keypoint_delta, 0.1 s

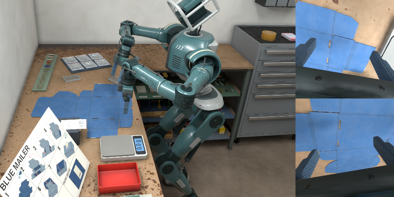R -127 784 1596, -27 93 -25, 41 -13 -90, 110. L -60 792 1316, -9 99 4, 8 5 -100, 110. Base. Camera 913, 3 50 87, 100 -6 0

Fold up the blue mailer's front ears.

R508501505538507529499511515 B500500500
